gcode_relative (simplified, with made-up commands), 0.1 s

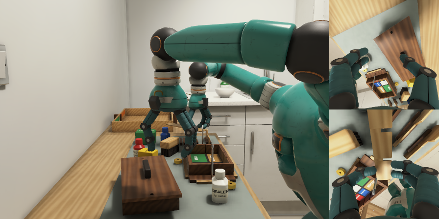R 402 -216 922, 0 -2 -100, -72 -70 1, 28, tips 0 -24 130, 12 21 131, -12 21 130. L 516 255 997, 0 -1 -100, 91 -42 0, 71, tips 0 45 146, 12 -43 147, -12 -43 147. Base. Camera 512 904 1197, 2 -99 -17, -100 -1 -2

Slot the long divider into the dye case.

T1 G91 G1 X-0.3 Y-0.4 Z0.5 A0.0 B0.0 C0.0 S13.5
T2 G91 G1 X0.0 Y0.0 Z0.0 A0.0 B0.0 C0.0 S71.4
